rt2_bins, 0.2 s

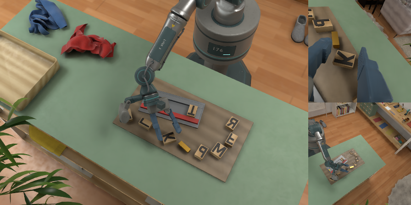R 820 -199 66, 72 39 -57, 49 -87 2, 62. Base. Camera 1297 -86 1221, -47 -13 -87, -20 98 -4

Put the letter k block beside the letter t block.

0 128 129 119 128 128 128 81 128 128 128
